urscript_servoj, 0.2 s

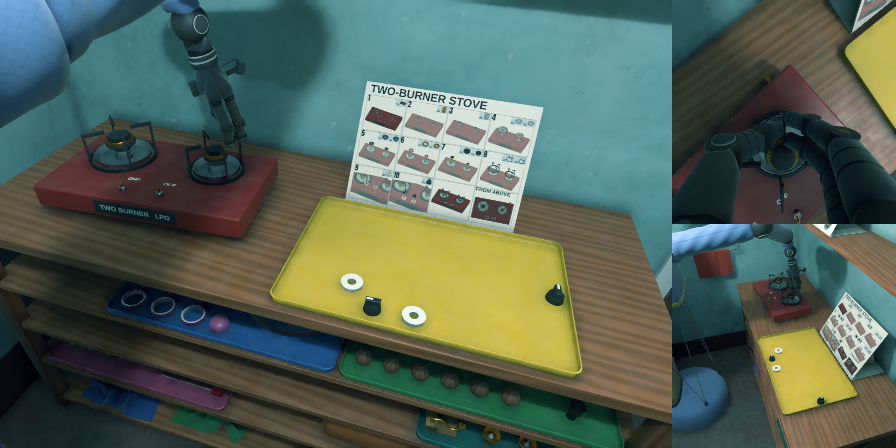R joints 103 8 -121 81 -71 6 -69, 876 -16 160, 13 -18 -97, -63 -78 6, 0, tips 0 -10 175, 15 9 177, -15 10 178. Torso joints 750. Base. Camera 14 -562 677, 75 24 -61, 33 -94 5
servoj([1.7979, 0.1453, -2.1067, 1.4219, -1.2442, 0.1114, -1.2118])
rq_move(255)
set_thumb([0.000, -0.010, 0.175])
set_index([0.015, 0.009, 0.177])
set_middle([-0.015, 0.010, 0.178])
set_torso([0.750])
set_base([0.000, 0.000, 0.0000])

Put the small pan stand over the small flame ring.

servoj([1.7950, 0.1463, -2.1074, 1.4185, -1.2423, 0.1138, -1.2157])
set_thumb([0.000, -0.006, 0.174])
set_index([0.015, 0.009, 0.178])
set_middle([-0.015, 0.008, 0.177])
set_base([0.000, 0.000, -0.0002])
